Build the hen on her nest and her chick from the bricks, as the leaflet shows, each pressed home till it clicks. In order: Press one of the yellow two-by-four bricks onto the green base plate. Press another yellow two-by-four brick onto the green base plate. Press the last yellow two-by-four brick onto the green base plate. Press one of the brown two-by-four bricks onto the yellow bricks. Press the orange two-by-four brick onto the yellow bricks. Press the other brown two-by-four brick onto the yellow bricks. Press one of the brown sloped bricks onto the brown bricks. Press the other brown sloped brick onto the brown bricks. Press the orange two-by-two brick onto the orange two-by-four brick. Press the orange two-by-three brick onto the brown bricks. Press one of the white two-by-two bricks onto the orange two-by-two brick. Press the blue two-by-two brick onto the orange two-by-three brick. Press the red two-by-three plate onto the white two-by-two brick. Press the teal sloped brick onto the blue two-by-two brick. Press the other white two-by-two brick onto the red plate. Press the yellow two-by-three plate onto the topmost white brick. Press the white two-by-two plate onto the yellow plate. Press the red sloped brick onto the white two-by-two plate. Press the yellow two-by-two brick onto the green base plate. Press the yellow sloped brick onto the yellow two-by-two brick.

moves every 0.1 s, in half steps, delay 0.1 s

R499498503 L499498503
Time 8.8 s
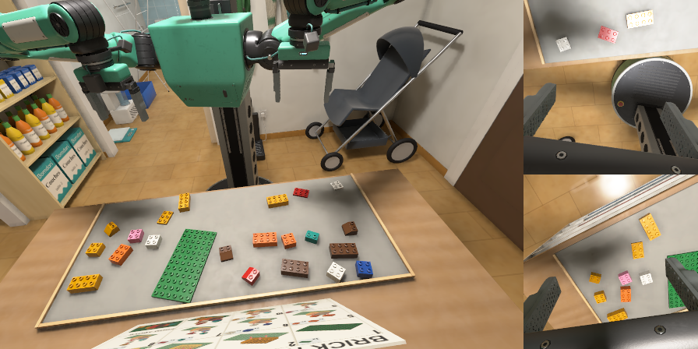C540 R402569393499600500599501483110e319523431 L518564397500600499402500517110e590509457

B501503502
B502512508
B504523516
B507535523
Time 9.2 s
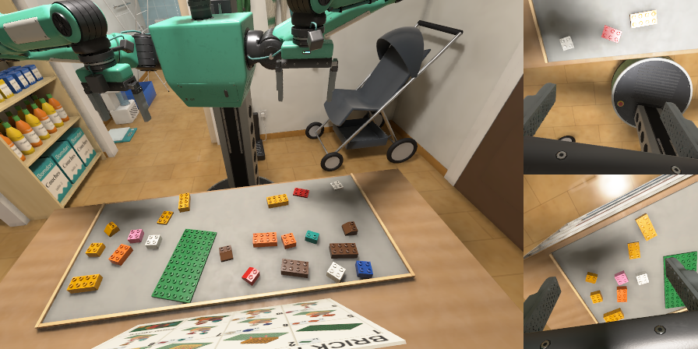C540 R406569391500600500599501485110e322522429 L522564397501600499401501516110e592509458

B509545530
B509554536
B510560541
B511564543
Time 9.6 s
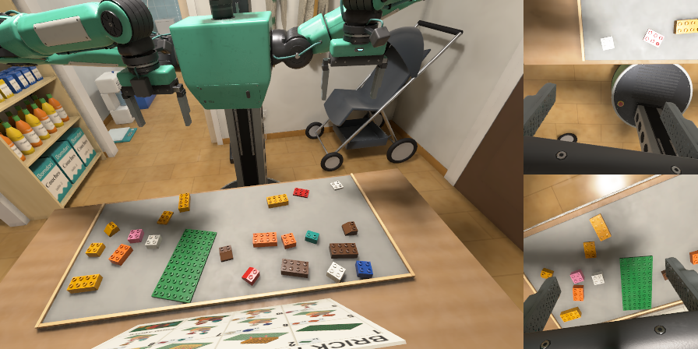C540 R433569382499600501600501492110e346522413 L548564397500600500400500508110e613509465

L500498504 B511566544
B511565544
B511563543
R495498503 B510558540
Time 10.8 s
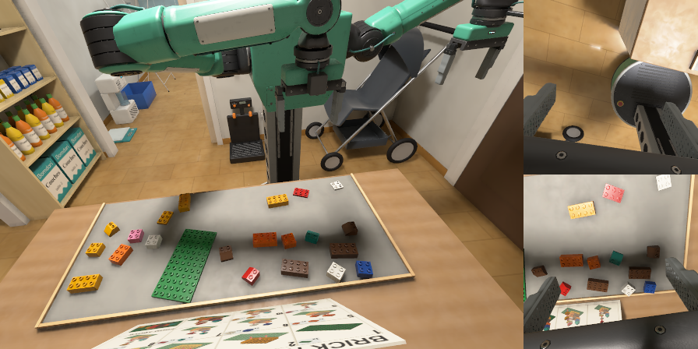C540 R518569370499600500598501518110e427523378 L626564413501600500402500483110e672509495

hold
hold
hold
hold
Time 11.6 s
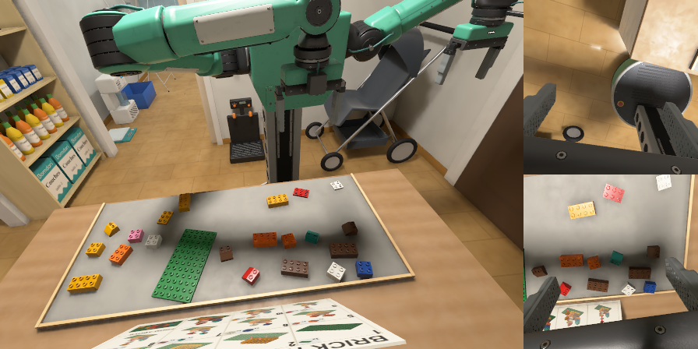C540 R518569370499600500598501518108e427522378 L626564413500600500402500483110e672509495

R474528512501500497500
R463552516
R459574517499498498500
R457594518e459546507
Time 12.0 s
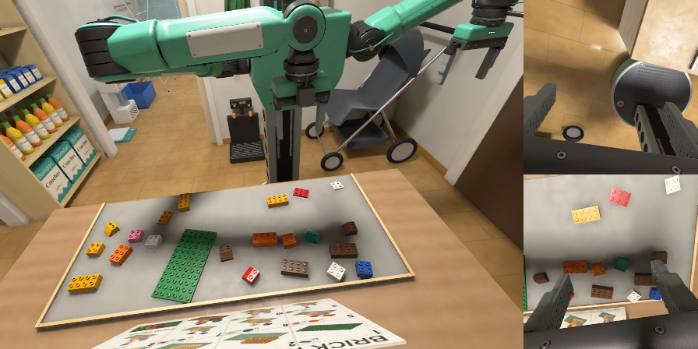C540 R514575372500600500598500518082e422526378 L626564413500600500402500483110e672509495

R455606519
R458610520
R463612516
R468612513e475554506
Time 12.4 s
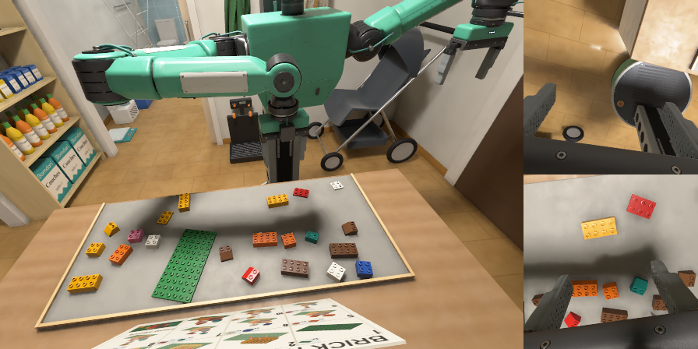C540 R504600376500600500598500519082e413538380 L626564413500600500402500483110e672509495

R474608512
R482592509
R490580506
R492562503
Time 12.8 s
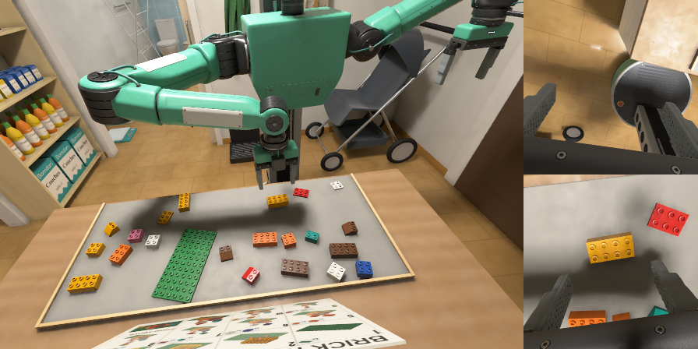C540 R500622378500600500598500519082e409549381 L626564413500600500402500483110e672509495

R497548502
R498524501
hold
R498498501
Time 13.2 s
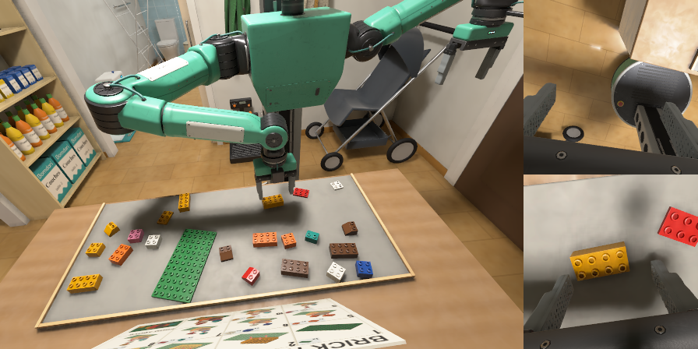C540 R499630378500600500598500519082e409555381 L626564413500600500402500483110e672509495

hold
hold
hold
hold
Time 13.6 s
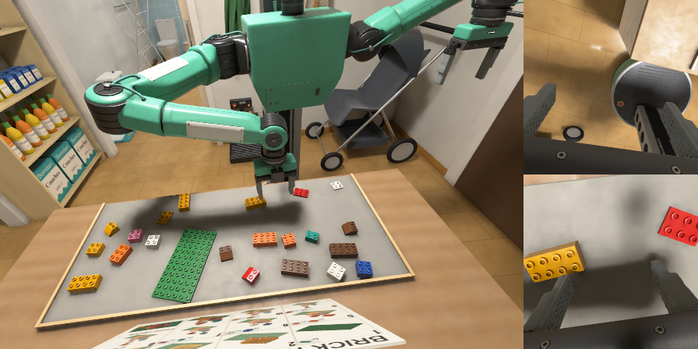C540 R499630378500600500598500519082e409555381 L626564413500600500402500483110e672509495

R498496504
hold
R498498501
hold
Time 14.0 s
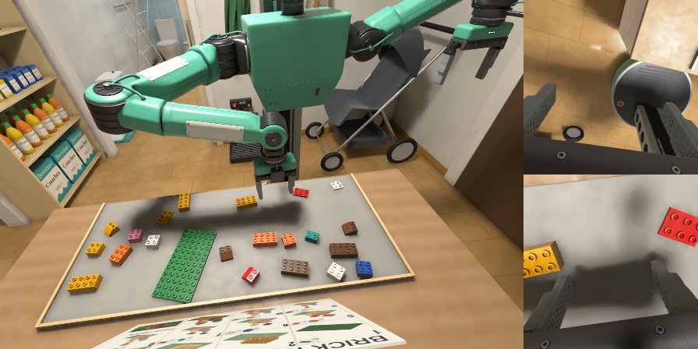C540 R499630379500600500598500519082e409555381 L626564413500600500402500483110e672509495

hold
R478488499500498500468
R456478497500496500500
R432482493500494500500e441482542
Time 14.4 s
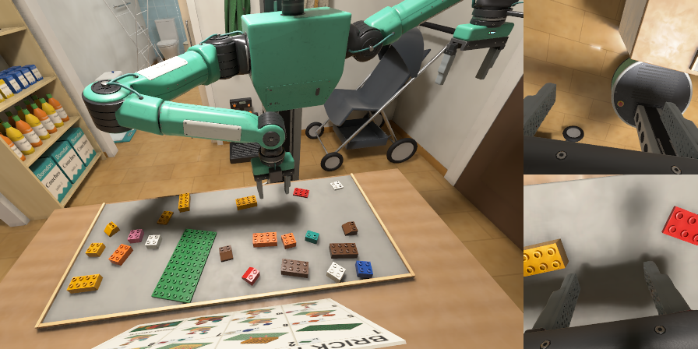C540 R496629378500600500598500520057e407554382 L626565413500600500402500483110e672509495

R421494491500494500500
R431506492498496501500
R450516496498498501500
R473512498500498500500
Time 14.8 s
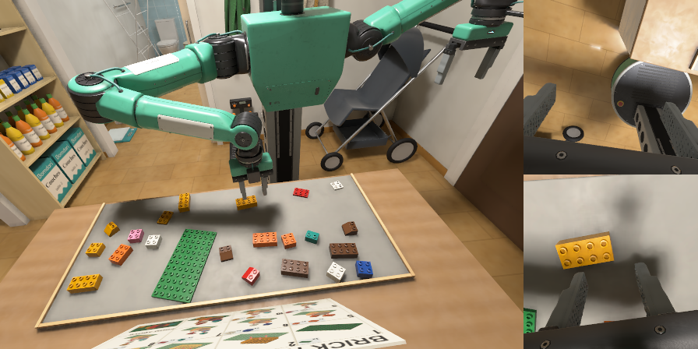C540 R482628376500600500597500523050e394552391 L626564414500600500402500483110e673509495

hold
hold
hold
hold
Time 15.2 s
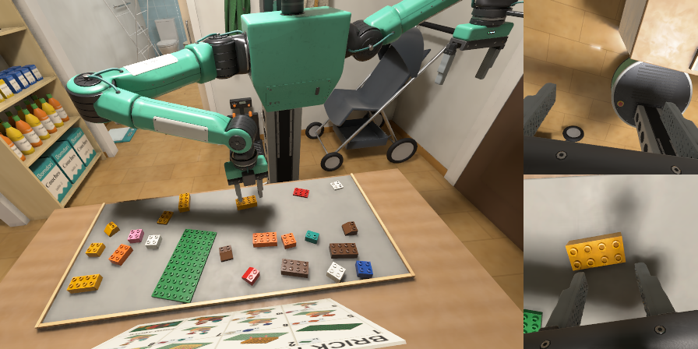C540 R480630376500600500597500524050e392553394 L626564413500600500402500483110e673509495

R489492509500500500532
R481486515
R476494518
R479506516
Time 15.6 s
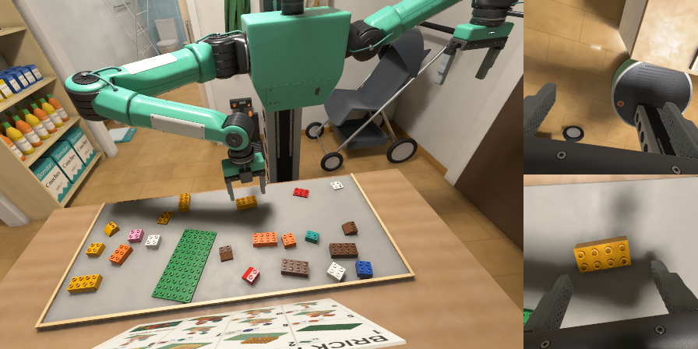C540 R478628378500600500597500524082e390553396 L626564413500600500402500483110e673509495

R488508510
hold
R499500503
hold
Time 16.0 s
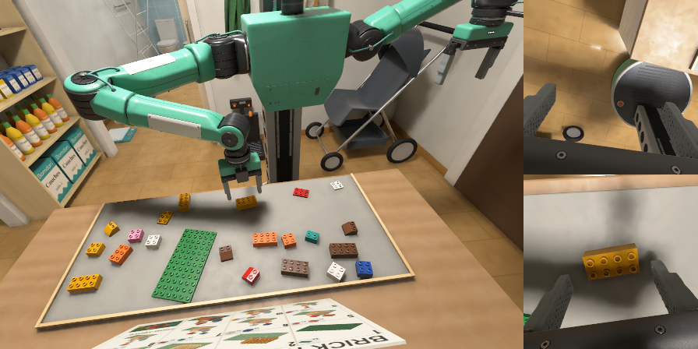C540 R476629379500600500597500524082e387553398 L626564413500600500402500483110e673509495

hold
hold
R498510501
R501522502
R501532502
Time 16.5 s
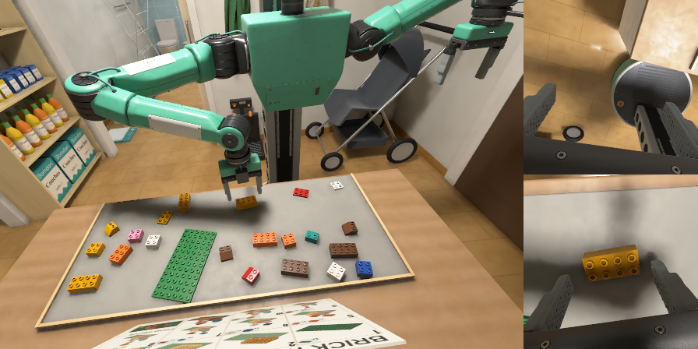C540 R475630379500600500597500524082e387554398 L626564413500600500402500483110e673509495

R499536503
R498528501
R498516501500500500468
hold
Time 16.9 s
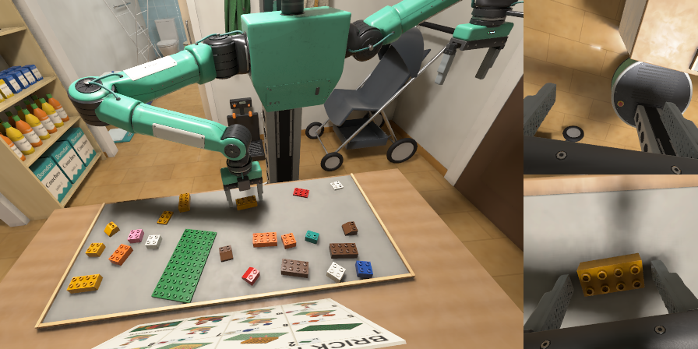C540 R476638379500600500597500524082e388557397 L626564413500600500402500483110e673509495

hold
hold
R499496503
R498476501498502501500
R495456496498508501500e493478504
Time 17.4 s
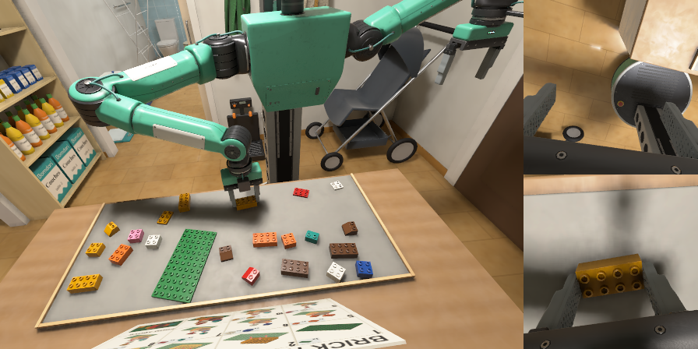C540 R476638379500600500597500524062e388557397 L626564413500600500402500483110e673509495

R482456478500530500500e486474511
R468470461502554499500
R460482447502572499500
R455488443500578500500
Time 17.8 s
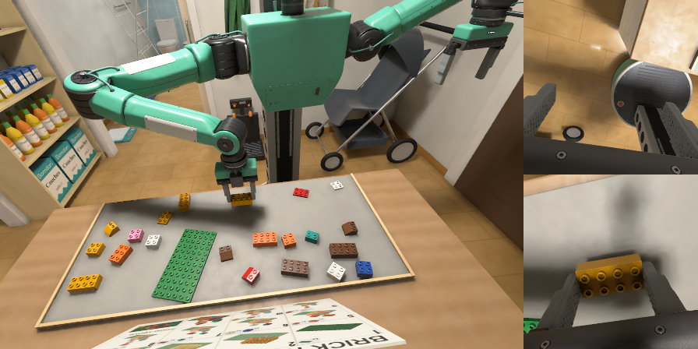C540 R472630375500600500600500503062e386553400 L626564414500600500402500483110e672509495

R454492442500580500500
R454494442500580500500
R454496442498580501500e493498507
R455498443498580501500e496496505
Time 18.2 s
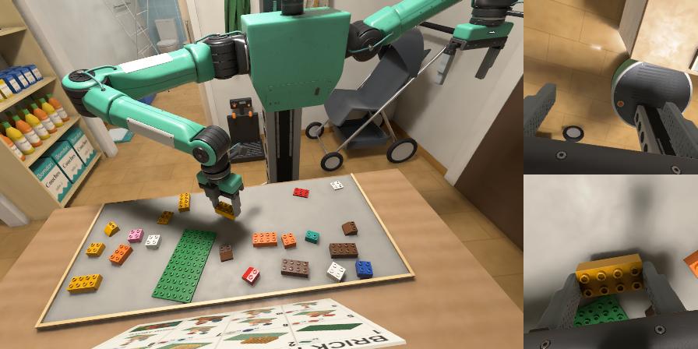C540 R463629362500600501585500447062e382554403 L626564413500600500402500483110e672509495

R455500443499580498500e498498504
R455502443499580498500
R455504443500578500500
R460506447500574500500
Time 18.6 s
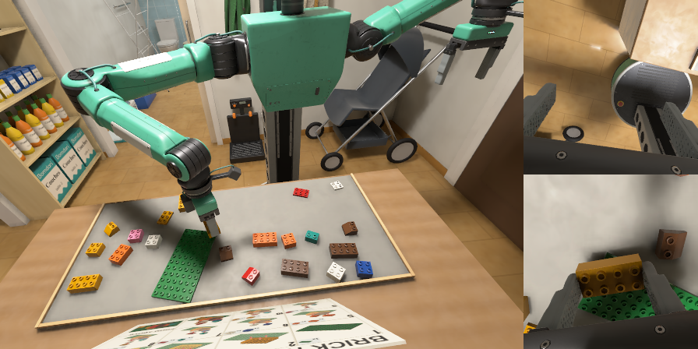C540 R453629350500600500541500409062e381553405 L626564413500600500402500483110e672509495

R465508456498564501500
R470512464498552501500
R478516473500536500500
R487520482500524500500
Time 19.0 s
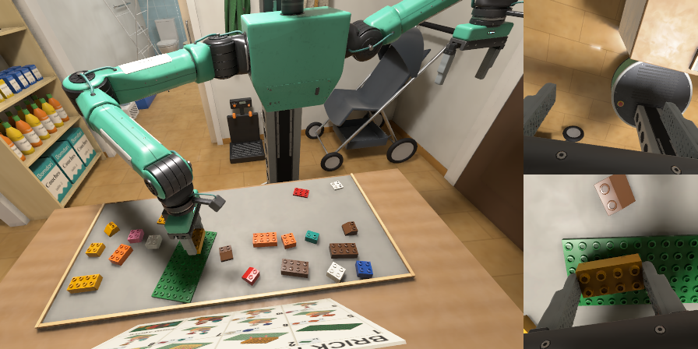C540 R446631340500600500494500400062e382555404 L626564413500600500402500483110e673509495

hold
R500504500
hold
R499498503
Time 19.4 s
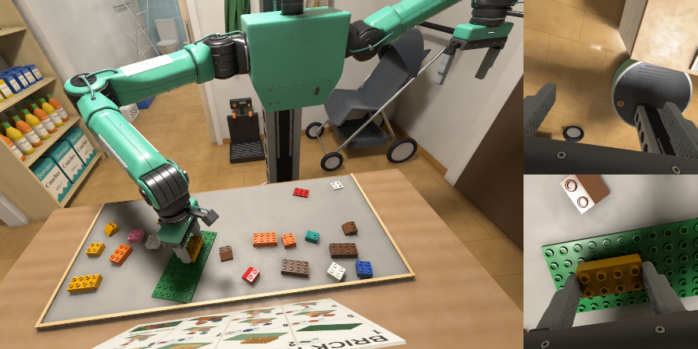C540 R444634337500600500483500401062e383556403 L626564413500600500402500483110e673509495

hold
R505496508
R512496511
R511500510
R507506503e508498490
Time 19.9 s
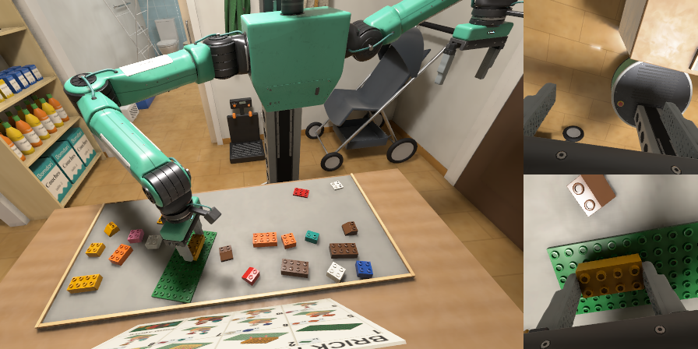C540 R445634339500600500484500401062e383556403 L626564413500600500402500483110e673509495

R503510501e504500495
R500508500e504500495
R495506503
R493502504
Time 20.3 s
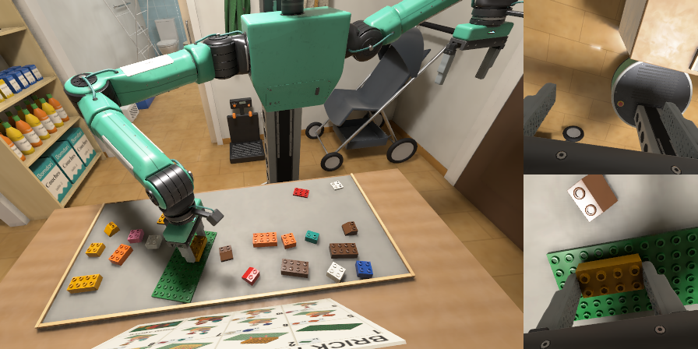C540 R446636338500600500483500401062e383556402 L626564413500600500402500483110e672509495

R499502506
R504500502
R502500503
R496502505
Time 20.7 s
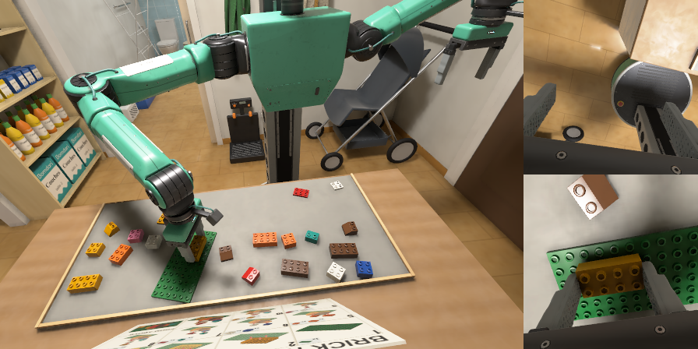C540 R445636339499600500483500401062e383555402 L626564413500600500402500483110e672509495

R498514504
R499526503
R501528502
hold
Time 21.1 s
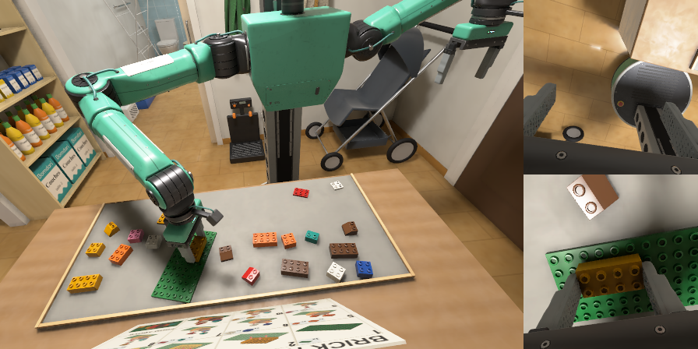C540 R445637339500600500483499401063e383556402 L626564414500600499402500483110e673509495

hold
R499512503
R499502503502500499512
R499500503
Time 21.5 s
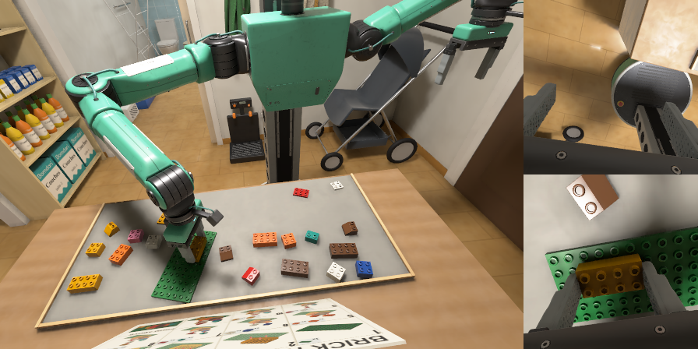C540 R445637339500600500483500401062e383556402 L626565414500600500402500483110e672509495

hold
hold
R499492503
R498476504
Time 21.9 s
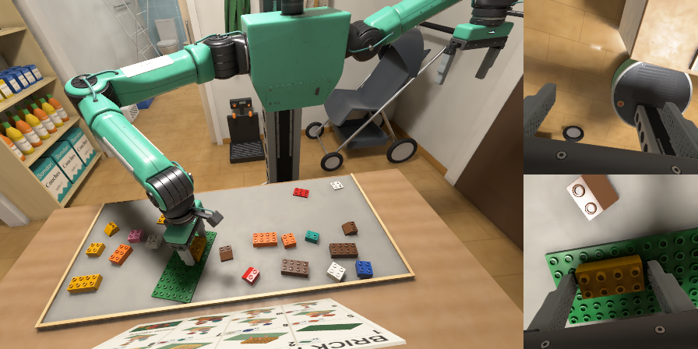C540 R446637339500600500483500401074e383556402 L626564413500600499402500483110e672509495

R495460510500498500508
R482458540500492500500
R467464571500484500500
R454472595500478500500
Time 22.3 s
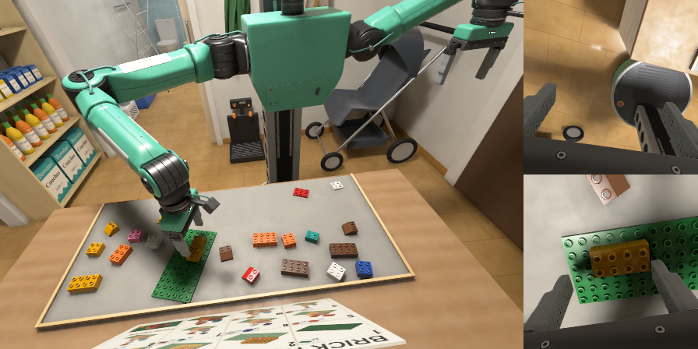C540 R443630344500600500487500401082e380554406 L626564413500600500402500483110e672509495

R448482609500476500500
R447490611500476500500
R450496605501476502500
R457502593501478502500
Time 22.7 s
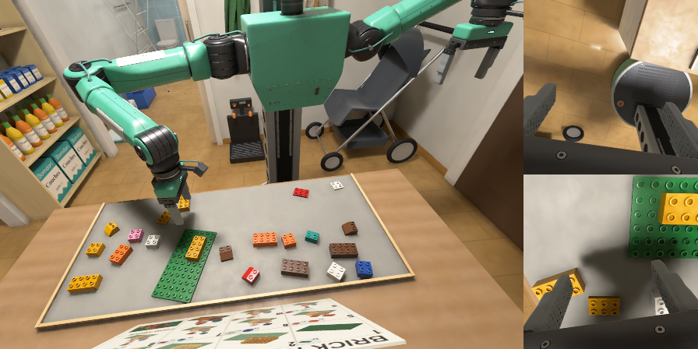C540 R433626366500600499505499400082e368554427 L626564414500600500402500483110e672509495

R465508579500482500500
R474514559502488499500
R481518541503492501500
R490512521
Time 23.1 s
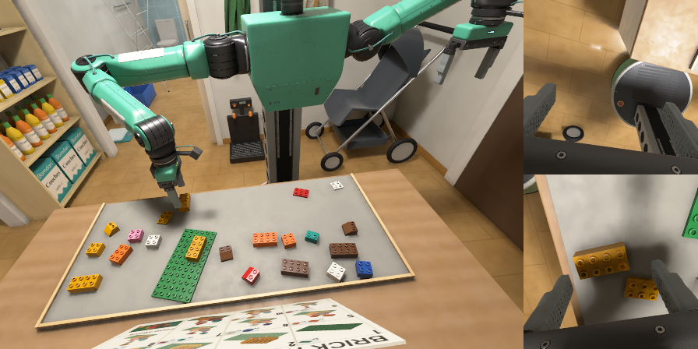C540 R426628381500600500517500401082e362554444 L626564414500600500402500483110e672509495

R497504507500498500500
R499500503
hold
hold
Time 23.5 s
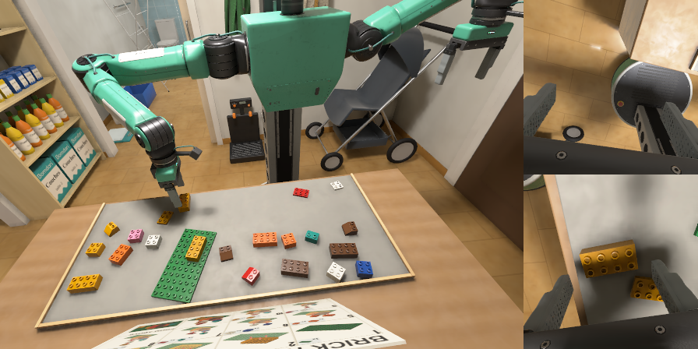C540 R425630382500600500518500402082e362554447 L626564413500600500402500483110e672509495

R501498502
hold
R503498501
hold
hold
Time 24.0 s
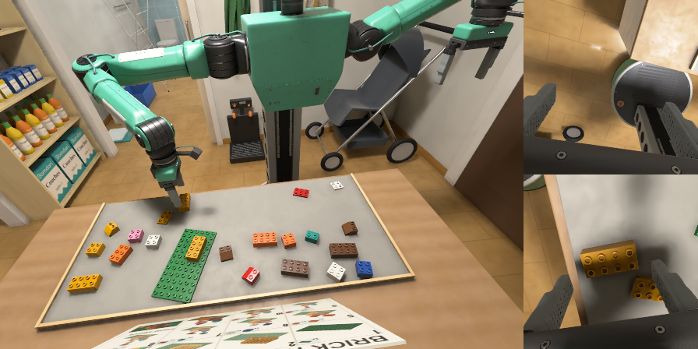C540 R425630382500600500518500402082e362554447 L626564413500600500402500483110e672509495

hold
R505510504500498500500
R508524505500496500500
R505532504500496500500
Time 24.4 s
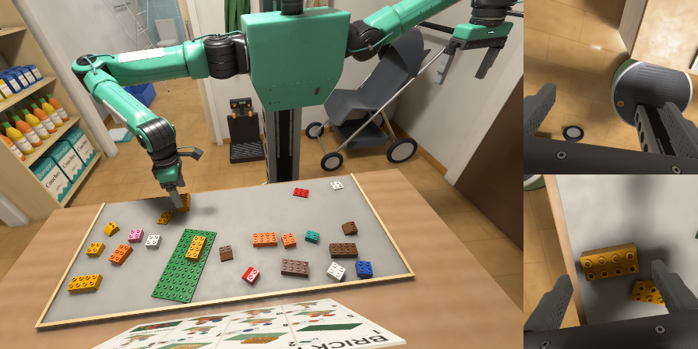C540 R426631383500600500519500402082e362554446 L626564413500600500402500483110e672509495

R501534502
R499526503
R501514502498500501468
R501504502
